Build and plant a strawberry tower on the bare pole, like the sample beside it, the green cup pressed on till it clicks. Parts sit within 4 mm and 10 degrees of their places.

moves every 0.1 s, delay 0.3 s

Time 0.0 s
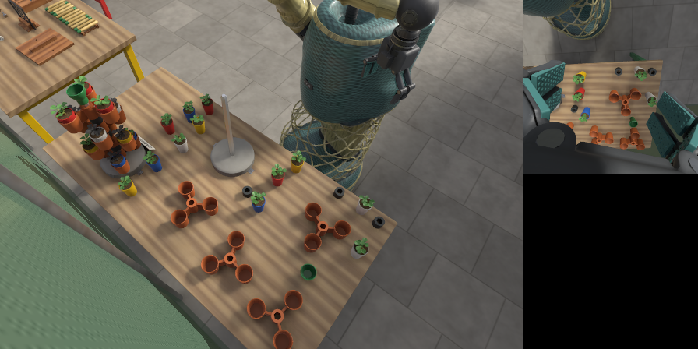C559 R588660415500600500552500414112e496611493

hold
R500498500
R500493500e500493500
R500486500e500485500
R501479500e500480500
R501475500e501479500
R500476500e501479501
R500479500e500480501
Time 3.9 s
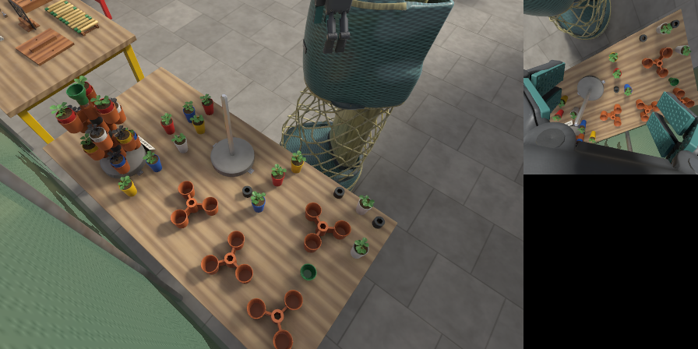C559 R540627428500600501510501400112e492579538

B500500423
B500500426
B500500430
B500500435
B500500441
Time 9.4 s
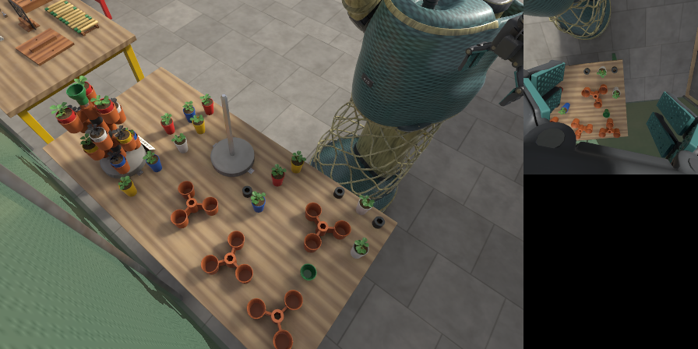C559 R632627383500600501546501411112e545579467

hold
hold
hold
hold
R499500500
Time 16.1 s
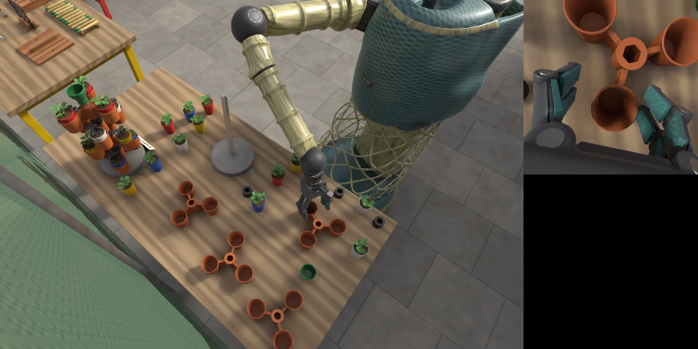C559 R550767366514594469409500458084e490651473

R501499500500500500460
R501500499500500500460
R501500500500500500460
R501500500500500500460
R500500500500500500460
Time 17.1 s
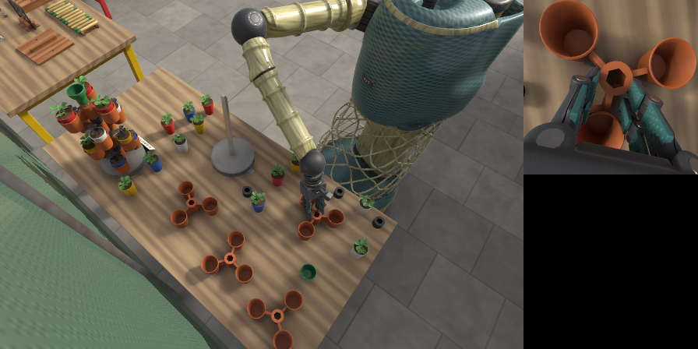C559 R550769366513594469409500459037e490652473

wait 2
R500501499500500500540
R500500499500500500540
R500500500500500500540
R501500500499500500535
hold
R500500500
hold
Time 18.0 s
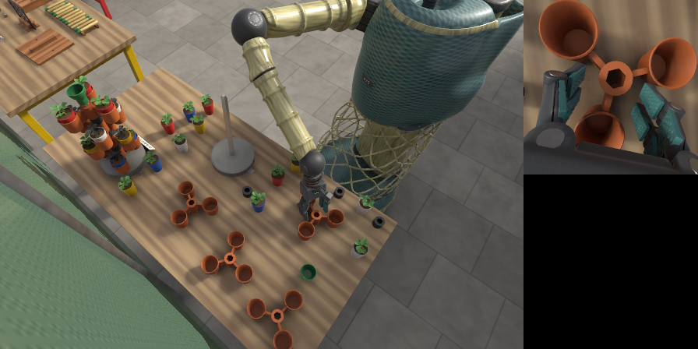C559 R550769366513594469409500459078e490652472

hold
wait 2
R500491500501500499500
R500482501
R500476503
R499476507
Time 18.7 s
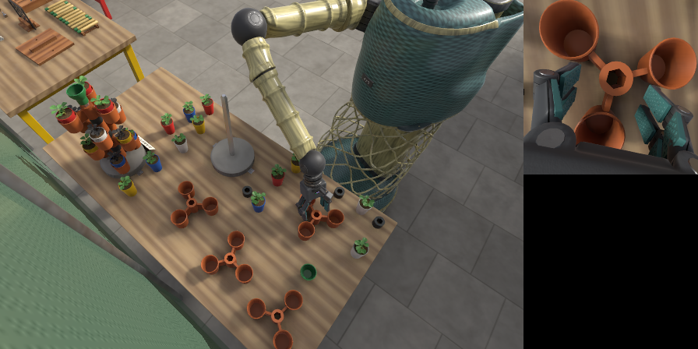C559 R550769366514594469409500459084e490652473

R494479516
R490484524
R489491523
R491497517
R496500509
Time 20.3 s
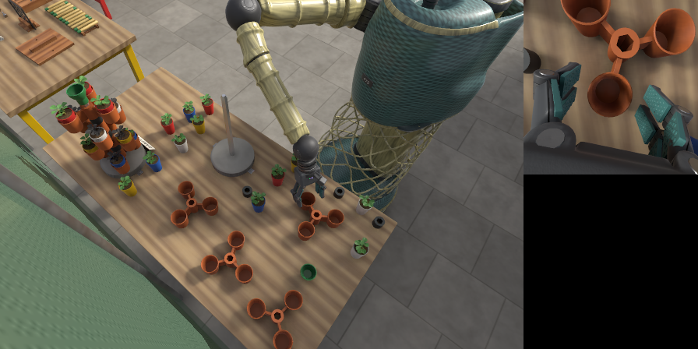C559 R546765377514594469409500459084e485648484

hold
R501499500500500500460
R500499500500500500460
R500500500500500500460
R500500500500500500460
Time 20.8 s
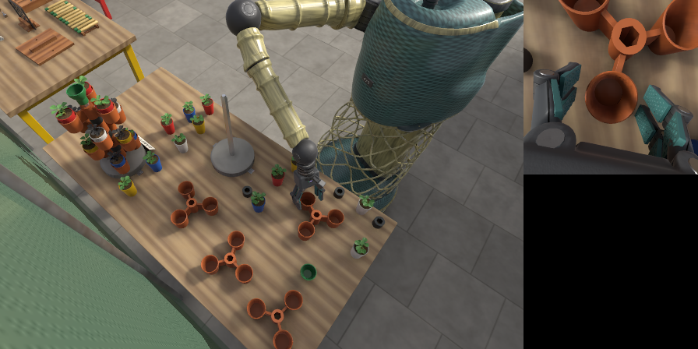C559 R546769377514594469409500459084e485651483

R501500500500500500490
R501500500500500500490
R500500500500500500490
hold
hold
hold
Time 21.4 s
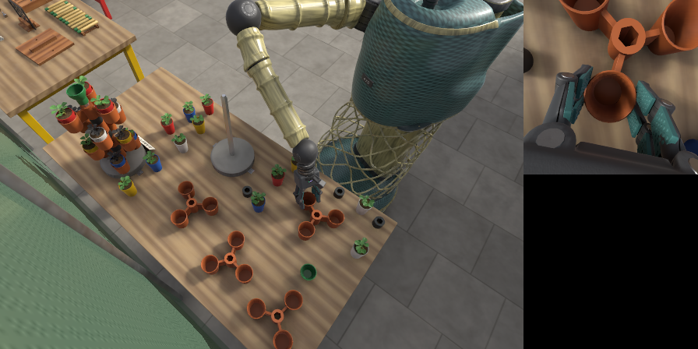C559 R546769377514594469409500459058e485650483

hold
R500489500
R500477501
R497467504500503500500
R494463508500506500500
R491460512500508500500
R489458514499510500500
R488457516499511499500
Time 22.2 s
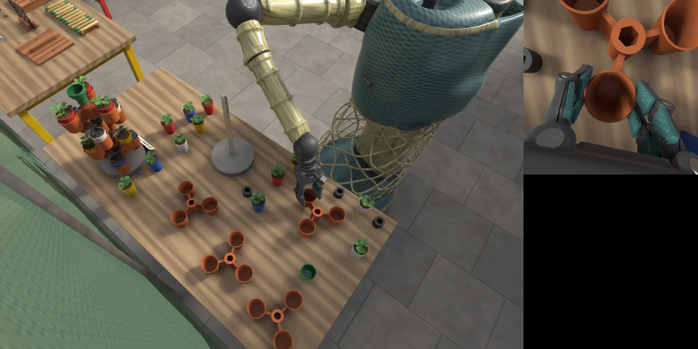C559 R545760378513594469408500461058e485644486

R487456517500512499500
R486455518500512500500
R486455519500513500500
R485456520500513500500
R484456521500513500500
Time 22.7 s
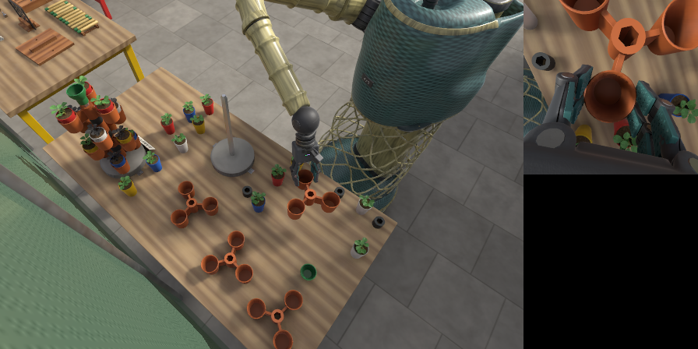C559 R539737386507594466402500480058e486627501

R483457521500513500500
R482458523500513500500
R480460524500513500500
R479461525500513500500
R479461524500513500500e509486538
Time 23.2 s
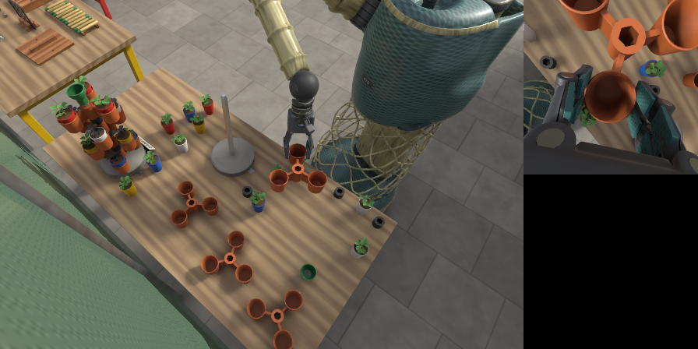C559 R531715396499594465400500502058e490611521

R479460524500513500500
R478460524501513500500
R478460525501513500500
R476463526500513500500
R474468528500514500500
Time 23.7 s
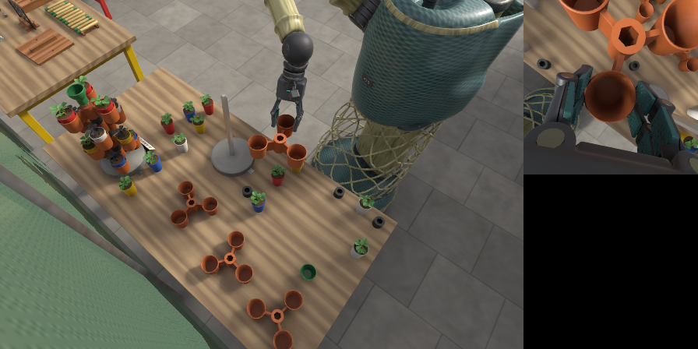C559 R519691411490594466404500529058e495602542

R471474530500514500500
R471479529500512500500
R476487524501509501500
R482493517501507501500
R491497508
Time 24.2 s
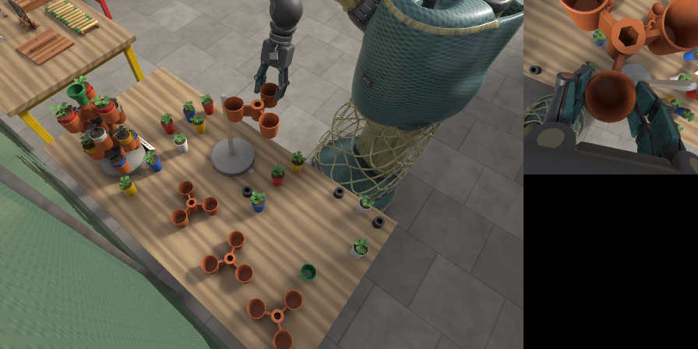C559 R505672427482594470415501553058e502597562

R497499502500501500500
hold
hold
R491501506500500501500
R482501513
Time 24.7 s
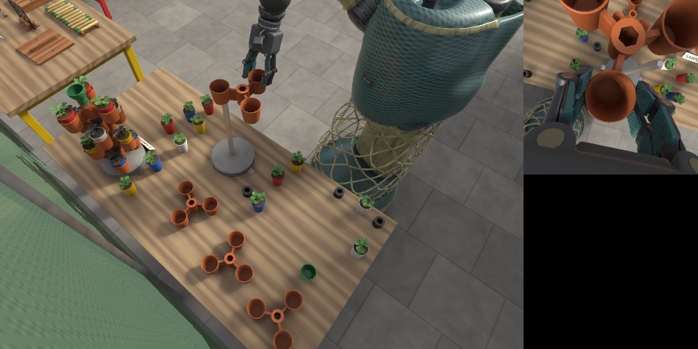C559 R497668435479594473421500562058e504597570

R476502518
R473503520
R475503518500501501500
R480504514
R487506510e497512510
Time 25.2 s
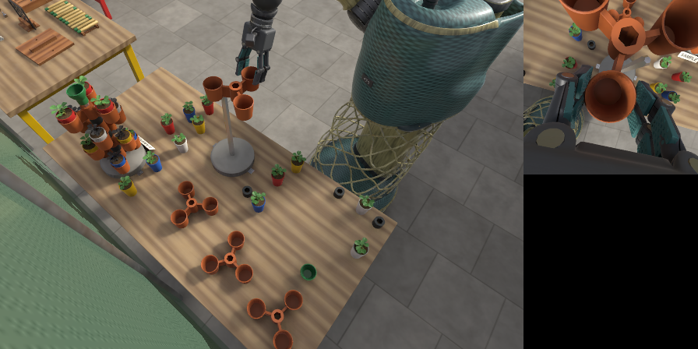C559 R490669440479594473421500562058e503601575

R492508506e496510506
R496509502
R500509500
R501510499
R501513499
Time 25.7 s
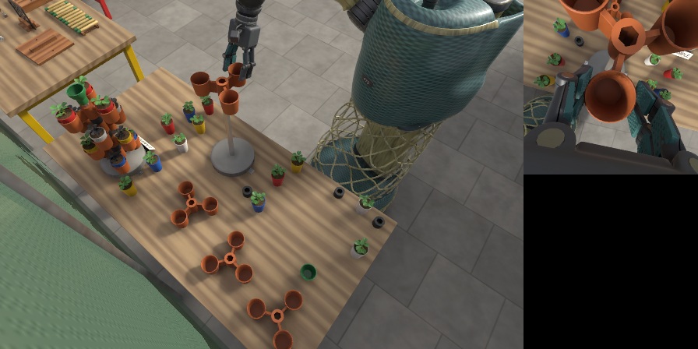C559 R480672447478594473422500562058e502607582

R500523500
R500533500
R500540500
R500544500
R500546499
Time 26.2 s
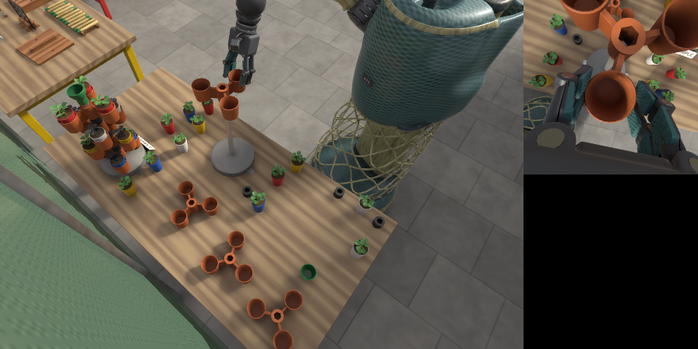C559 R480679447478594473422499562058e500609581

R500546499
R500545500
R500546500e487519493
R500546500
R499546500
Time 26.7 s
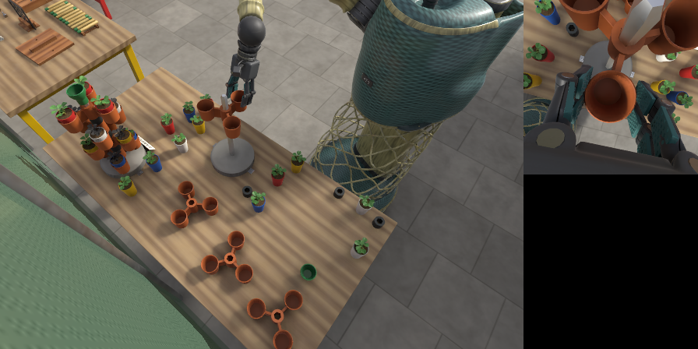C559 R480705447478594473422499562058e495616577

R500545500
R500545499
R500546499
R500545500e488525490
R500543500e489525490
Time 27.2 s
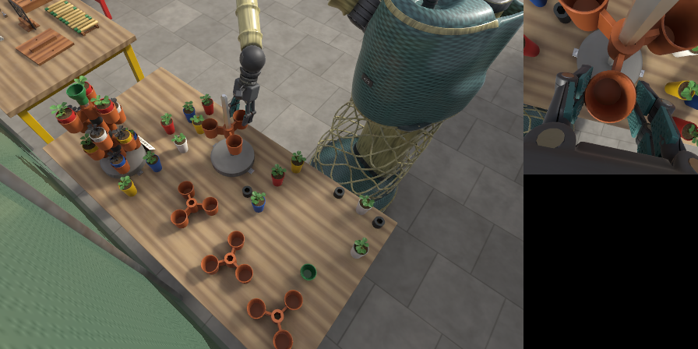C559 R480731447478594473422499562058e488626571

R499538500e490523491
R500528500
R500518500
R500508500
R500502500500500500518
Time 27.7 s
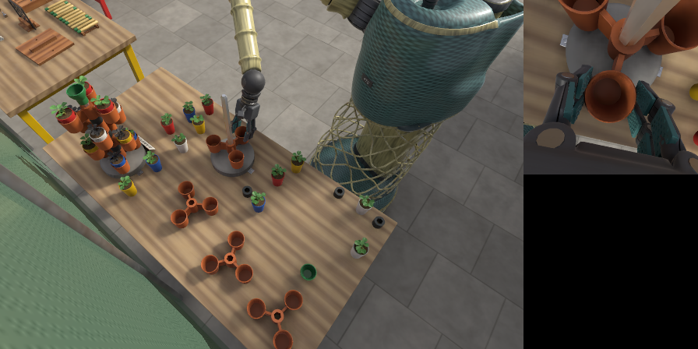C559 R480755447478594473422499562058e481638564

hold
hold
hold
hold
hold
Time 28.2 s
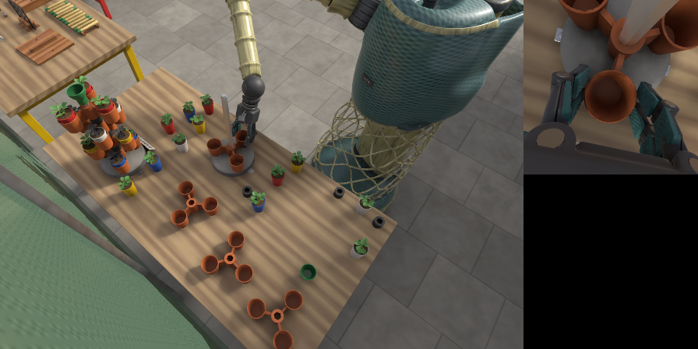C559 R480760447478594473422500562074e480641563

hold
R500488500
R502475499
R512467494499498500500
R522466489499496500500
R531469484499494500500
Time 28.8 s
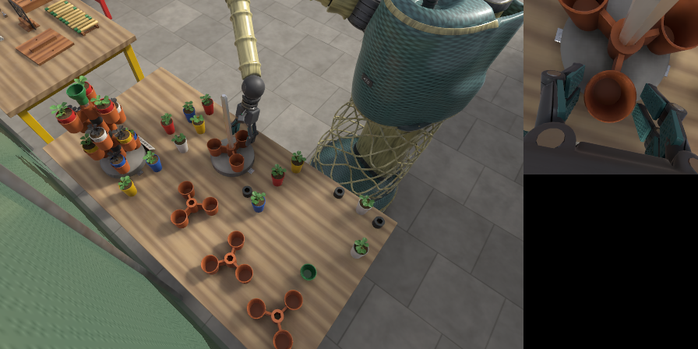C559 R480759447478594473422500562076e480640564

R538472479499492501486
R543480476498491501500
R546489474497490501500e497495474
R547499473497489502500e494502469
R546506473496489502500
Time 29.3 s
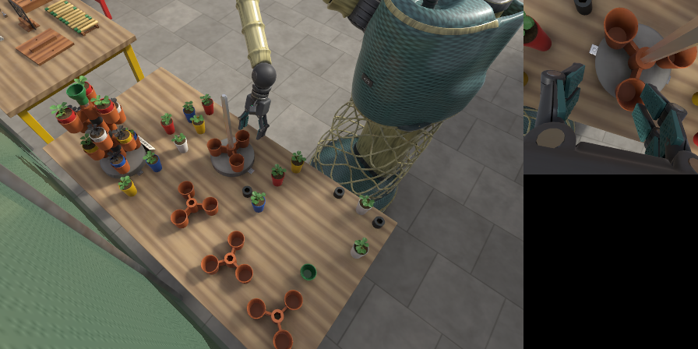C559 R493741440480593469416500555075e483629561

R546508472495489502500
R546507471494488502500
R546505470494488501500
R545503470494488501500
R545502469492487501500
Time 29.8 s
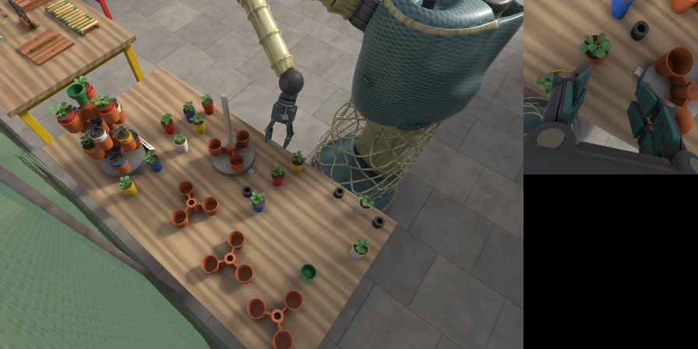C559 R519741426483590460407499537062e481630543

R545504469492486501500e495525464
R545510471492486501500
R544515473491486500500
R544520475491486500500
R543522476491486500500
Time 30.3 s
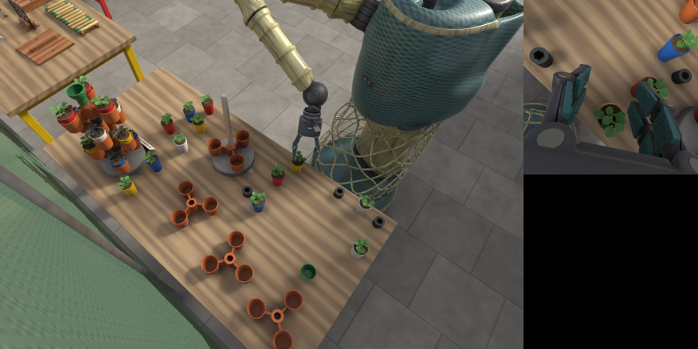C559 R544743409492584446401500514062e478638520

R542523477491486499500
R540523479492487498500
R531520484494489499500
R521515489495492499500
R511508495
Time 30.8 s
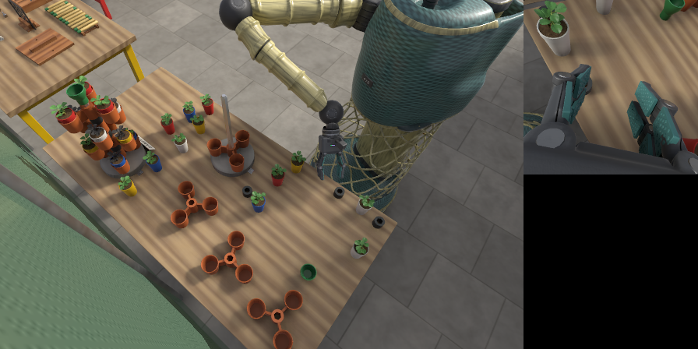C559 R569753395508574434401500487062e477660501

hold
R500500500
hold
R500502499
R500510499
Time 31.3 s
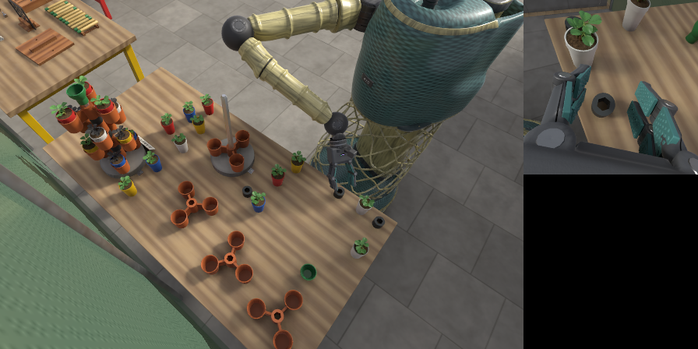C559 R579759390518569430403500475062e478672495

R501519500500499500500
R501524500
R500525500
R500521500
R500515500
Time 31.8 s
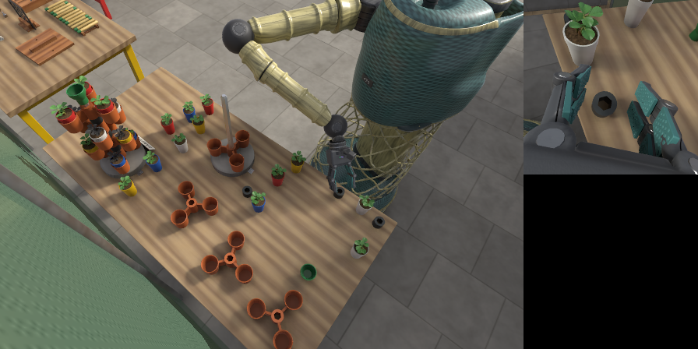C559 R579764390518569430403500475062e478677494

R500508500
R500502500
hold
R500500500500500501460
R500500500500500501460
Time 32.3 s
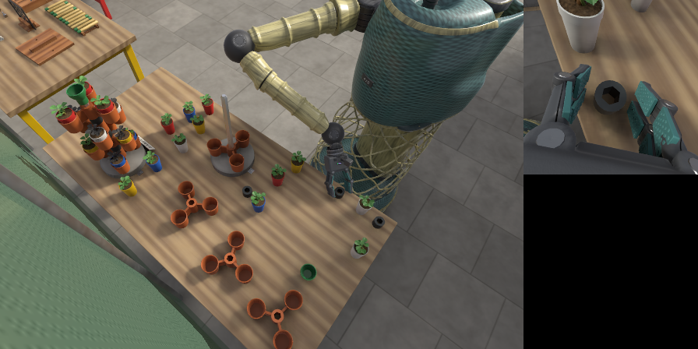C559 R579774390519569430403500475062e479686495

R500500500500500500460
R500500500500500500460
R500500500500500500490
R500500500500500500490
R500500500500500500490
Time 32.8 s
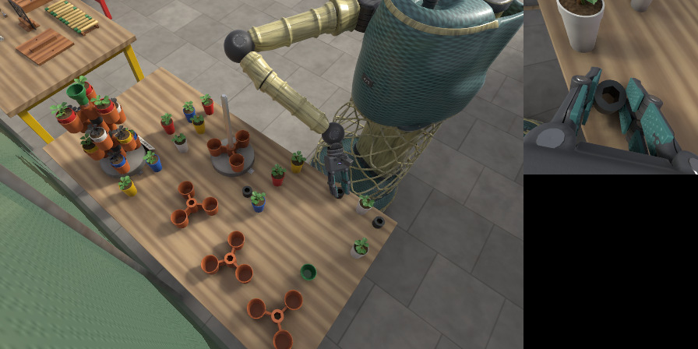C559 R579774390518569430403500475036e479686495

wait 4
R500488500
R500476500
R497467502500501500500
R493462503500502500500
R490459504501502500500
R490457505501502500500
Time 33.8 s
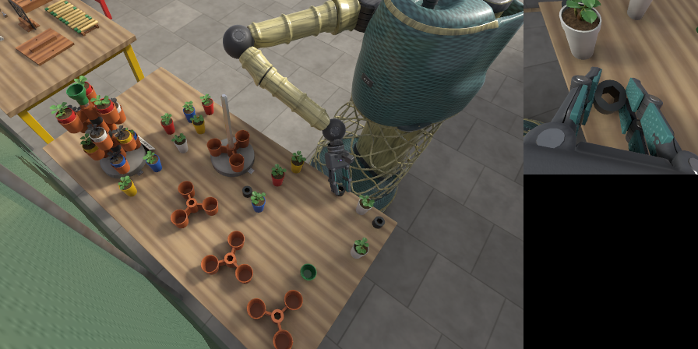C559 R579767390518569430403500475036e478681495

R489456506500503500500
R487454506500503500500
R486453506501503500500
R485452506501503500500
R485452507500503500500
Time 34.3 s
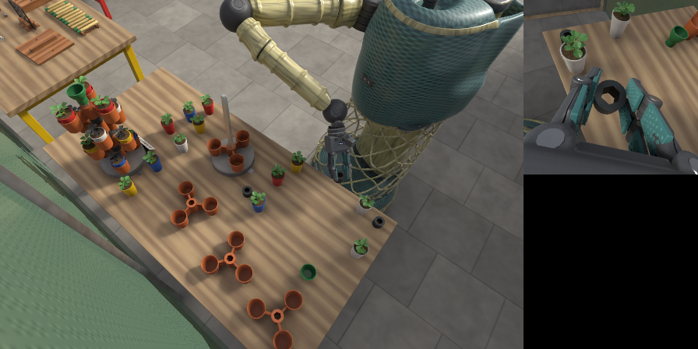C559 R573743393514570430402500480036e477658501

R483452508500504500500
R481452508500503500500
R479454509501503500500
R476456510501503500500
R472458512500503500500
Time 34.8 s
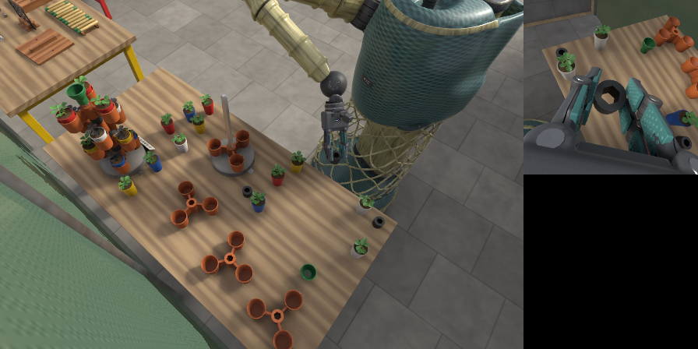C559 R564717397510570430401500486036e482629516

R468462514500503500500
R464467515
R460474517501501500500
R457480519e514491545
R455483521500501501500e505507547
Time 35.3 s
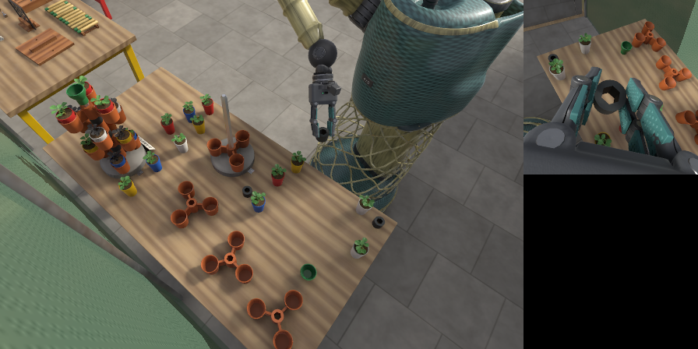C559 R548694404506571429400500491036e493604539

R455486523e498520547
R455488524
R457489525500499500500
R457490527500498500500
R457491528500498500500
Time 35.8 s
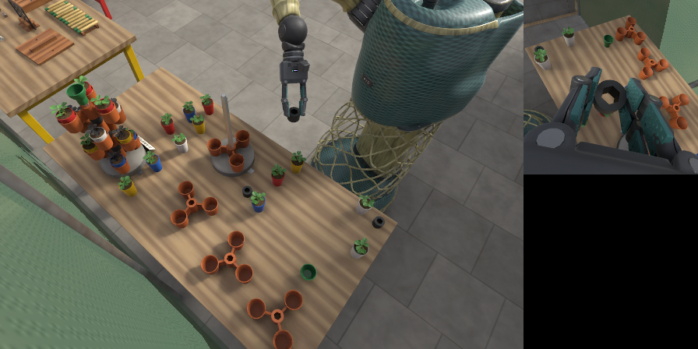C559 R524683415505571429400500493036e499603566

R458492527499498500500
R457492527499497500500
R457493527500496501500
R457493526500494501500
R456493524500493500500
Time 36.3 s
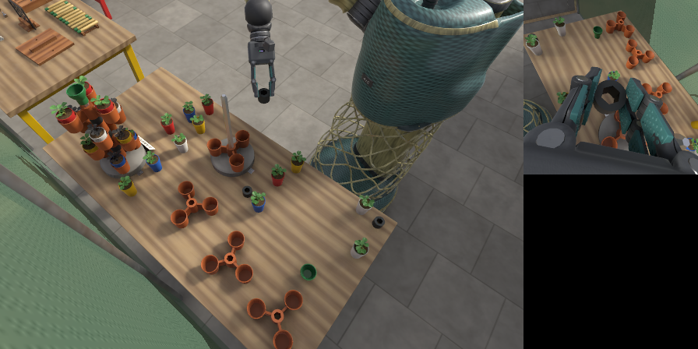C559 R500678431508570429401500489036e497623590

R455494523500492500500
R456495522500491500500
R459495520500491500500
R467496515500492501500
R477498510500494501500
